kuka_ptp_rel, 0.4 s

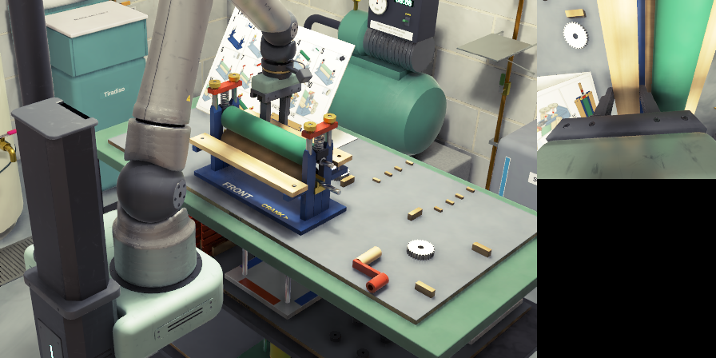R joints -24 21 -7 108 4 53 105, 485 150 136, -4 0 -100, -100 0 4, 44. Torso joints 526. Base. Camera -645 -963 904, 62 61 -50, 71 -70 2

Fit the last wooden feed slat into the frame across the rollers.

PTP_REL {A1 0.44, A2 0.65, A3 0.23, A4 0.48, A5 0.73, A6 -1.23, A7 -0.72}
GRIP(34.3)
